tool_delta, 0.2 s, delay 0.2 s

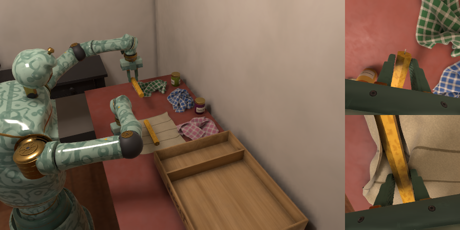R -218 889 975, 1 100 -1, 88 -1 47, 30. L -221 772 1362, 0 100 0, 94 0 35, 27. Base. Camera 906, 0 60 80, 100 1 0

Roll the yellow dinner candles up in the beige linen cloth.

R500501499500500500493 L500500500500500500494 B500500500
